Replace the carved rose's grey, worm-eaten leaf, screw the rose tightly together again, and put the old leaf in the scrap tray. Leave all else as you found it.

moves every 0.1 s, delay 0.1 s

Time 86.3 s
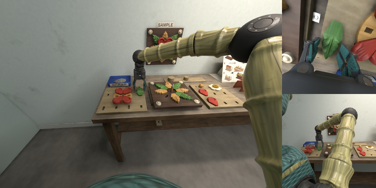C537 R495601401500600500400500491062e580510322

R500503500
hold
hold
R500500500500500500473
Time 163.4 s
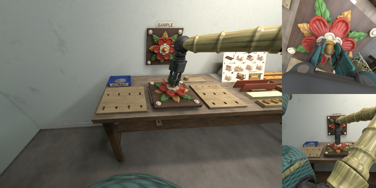C537 R554581388499600500536500407027e627506295

R498499500500555500500e481477493
R498499500500555500500
R498498500500555499500e477476493
R498498500500556499500
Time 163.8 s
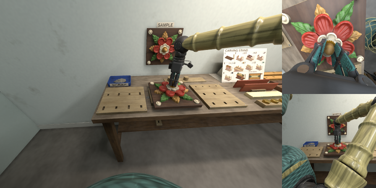C537 R554581388500600500454500411027e619496292

R498498500500556500500
R498498500500555500500e471477493
R498498499500555499500
R497498499500555499500e466477493
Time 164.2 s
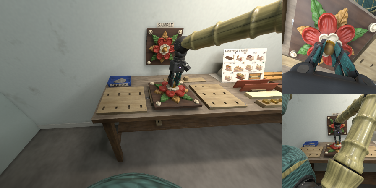C537 R554581388500600500401499485027e608486288

R497498499500555499500
R497498499500555499500
R497499499500555499500e458481494
R497499499500555499500
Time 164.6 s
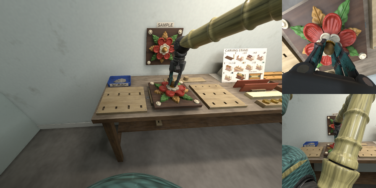C537 R554581388500600500423500563027e592476285

R497499499500555500500
R496499499499555499500e453488497
R496499499499554499500
R496499499500538500500
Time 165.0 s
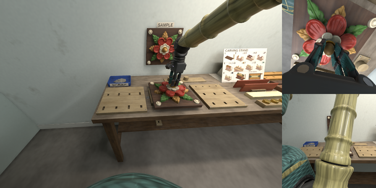C537 R554581388500600500485500599027e574470283

R496499499500516500500
hold
hold
R499499500500500500500
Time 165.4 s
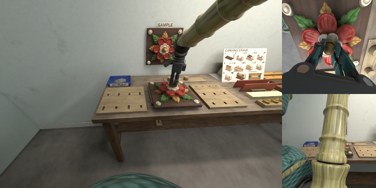C537 R554581388500600500530500595027e564469283

hold
hold
hold
R500500500500500500500
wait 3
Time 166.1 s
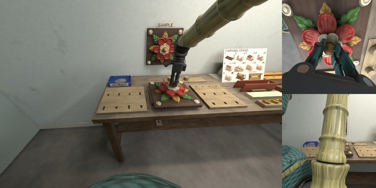C537 R554581388500600500531500595027e565469283

R498499499500485500512
R496499499500470500500
R497499499500458500500e535506502
R499500500499449500500
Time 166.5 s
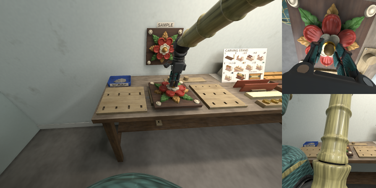C537 R553581388500600500502500600039e569469283

R501500500499445500500e547514504
R500500500500445501500
R500499500500446501500
R500500500500445500500e541519506
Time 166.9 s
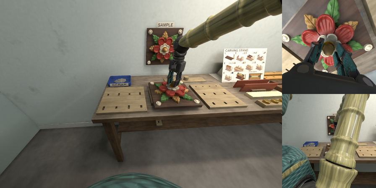C537 R553581388500600500428500569039e588475285

R500500501500445500500
R501500500500445500500e537523507
R500500500500445500500
R500501500499445500500e531525508
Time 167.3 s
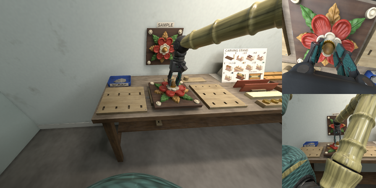C537 R553580388500600500400500493039e605483287

R500500500499446500500
R500500501500446500500e527525508
R500500500500445500500
R500501500499445500500e522525508
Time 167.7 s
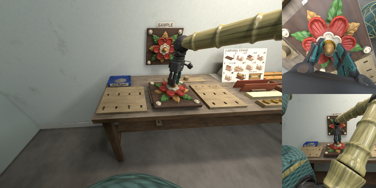C537 R553580388500600500438501421039e617494291

R499501500499445500500
R499501500500445501500e518524507
R500500499500445501500
R501500500500445500500e515523507
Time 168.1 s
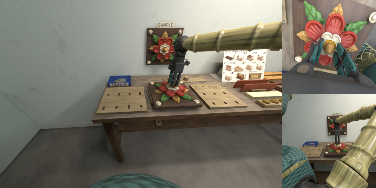C537 R553580388500600500517500401039e626504294

R500500500500446500500
R499501500500447500500e511521508
R499500500500448500500
R500500500500448500500e509520507
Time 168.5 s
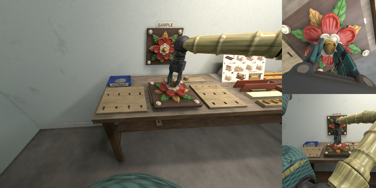C537 R553581388500600500583500445039e632514297

R500500500500447500500
R500501500500447500500e507519507
R500500500500448499500
R500500500500448500500e506518506
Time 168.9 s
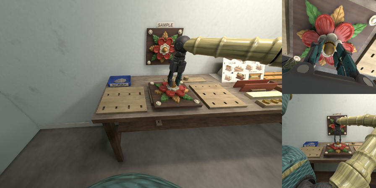C537 R553581388500600500598500521039e635522300

R500500499499461500500
R500501500500483500500
R499500500500496500500
hold
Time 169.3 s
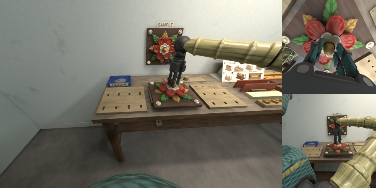C537 R553581388500600500579500562039e637526301

R500500500500501500478
R500500500500509500500
R499499500500521500500e498495499
R499499500500534500500
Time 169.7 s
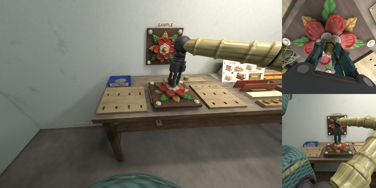C537 R553581388500600500584500554028e637526301

R499499500500545500500e495485495
R499499500500551500500
R499499500500553499500e492483495
R499499500500553499500
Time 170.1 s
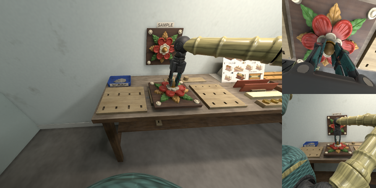C537 R553581388500600500599500488028e635520299

R499499500500553500500
R499499500500553499500e490480495
R499499500500554499500
R499499500500555500500e487479494
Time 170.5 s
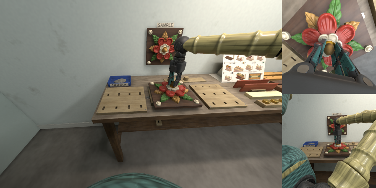C537 R554581388500600500568500427028e631513297

R499499500500555500500
R499499500500555500500e484478493
R498499500500555499500
R498499500500555499500e480477494
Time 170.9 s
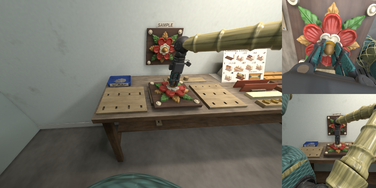C537 R554581388500600500482500402028e625503294

R498499500500555500500
R498499500500555500500
R498499500500556500500e474475493
R498499500500550499500
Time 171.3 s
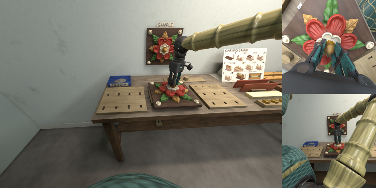C537 R554581388500600500415500447028e616493291

R498499500500536499500
R498498500500524500500e488491497
R498498500500519500500
R498498500500518500500
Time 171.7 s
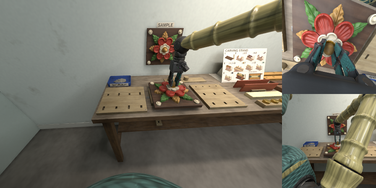C537 R554581388500600500400500491028e608486288

R498498500500519500500
R498498500500519500500
R498498500500519500500e489493498
R497498500500519500500
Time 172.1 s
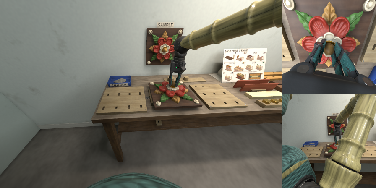C537 R554581388500600500402500519028e603482287

R497498499500519500500
R499500500500499500500
hold
hold
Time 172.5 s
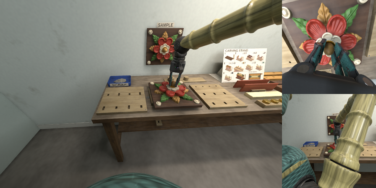C537 R554581388500600500407500535028e600480287

hold
hold
R499500500500501500500
R499499500500504500500
R499499500500506500500
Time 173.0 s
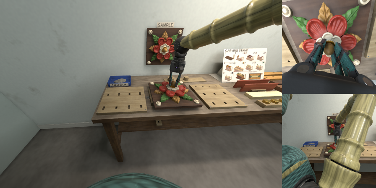C537 R554581388500600500406500533028e600481287

R499499500500506500500
hold
hold
R500500500500500500500
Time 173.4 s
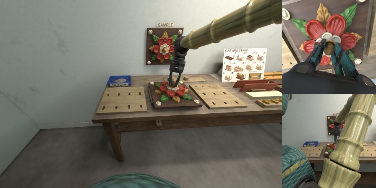C537 R554581388500600500408500538027e599480287

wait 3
R499500500500500500540
R499500500500500500540
R499500500500500500540
R500500500500500500528
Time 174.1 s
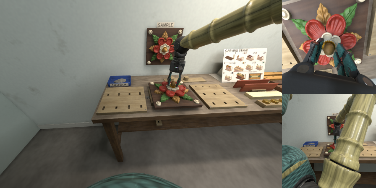C537 R554581388500600500408500538054e599480287

hold
hold
R500499500
R500491500500501500500
R499480500
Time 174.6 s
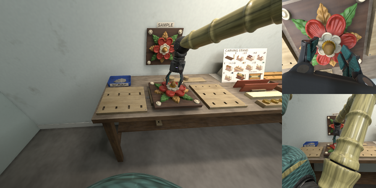C537 R554581388500600500408500538070e599480287

R499469499500501500500
R500463499e499492489
R500466500e500494491
R500476500e499496494
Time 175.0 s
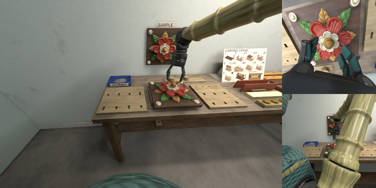C537 R554569388500600500408500540070e598477283

R499487501e498498497
R499495500e499499499
hold
hold
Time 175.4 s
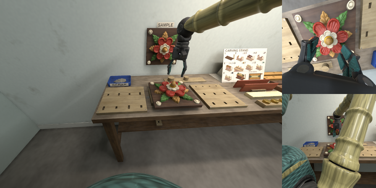C537 R554562388500600500408500540070e598476281

hold
hold
hold
hold
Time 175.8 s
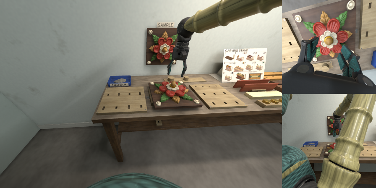C537 R554562388500600500408500540070e598476281

hold
hold
hold
hold
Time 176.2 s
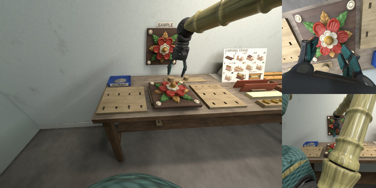C537 R554562388500600500408500540070e598476281

done
